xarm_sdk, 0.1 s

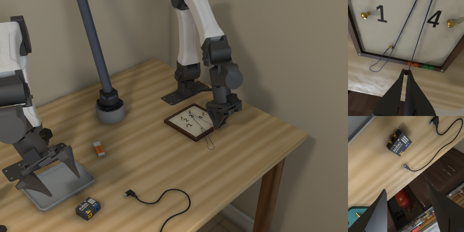R 324 -335 129, 59 19 -78, 24 89 40, 75. L 310 210 28, 34 -6 -94, -1 100 -7, 9. Camera 1001 -579 792, -62 54 -57, 66 76 0
right.set_servo_cartesian([323.6, -335.4, 128.7, 153.1, 28.8, 151.0])
right.set_gripper_position(850)
left.set_servo_cartesian([309.7, 209.7, 27.9, -175.8, 19.9, -178.0])
left.set_gripper_position(97)

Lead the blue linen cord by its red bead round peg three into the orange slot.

left.set_servo_cartesian([328.6, 213.4, 20.7, -176.0, 20.6, -178.4])
left.set_gripper_position(72)
